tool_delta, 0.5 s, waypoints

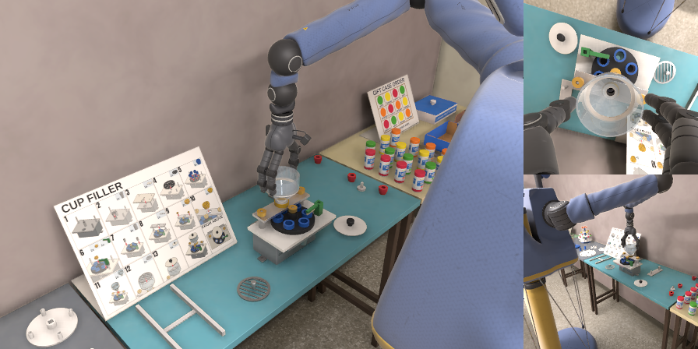R 47 716 1171, -1 100 2, -57 1 -82, 112, tips 0 -68 177, 15 66 178, -15 66 178. Base. Camera 961, -1 52 86, 100 1 0

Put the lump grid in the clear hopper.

R501507471500500498481t500513500i500488500m500489500 B500500500
